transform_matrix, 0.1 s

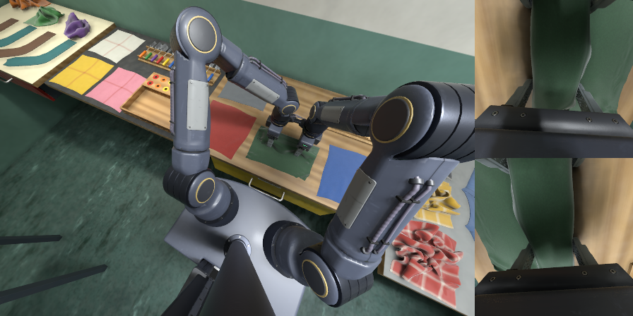R 444 -42 836, 0 0 -100, 100 6 0, 65. L 433 80 836, -1 0 -100, -100 -6 1, 76. Base. Head 30 66. Camera 25 30 1463, 35 20 -92, 50 -87 0
right matrix: -0.058 0.998 -0.001 0.444 0.998 0.058 -0.001 -0.042 -0.001 -0.001 -1.000 0.836; gripper: 0.065
left matrix: 0.059 -0.998 -0.008 0.433 -0.998 -0.059 -0.004 0.080 0.003 0.008 -1.000 0.836; gripper: 0.076
base: 0.000 0.000 0.000
head: 0.519 1.154

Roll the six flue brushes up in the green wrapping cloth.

right matrix: -0.058 0.998 0.000 0.445 0.998 0.058 -0.001 -0.042 -0.001 0.000 -1.000 0.837
left matrix: 0.060 -0.998 -0.007 0.435 -0.998 -0.060 -0.004 0.080 0.003 0.007 -1.000 0.835
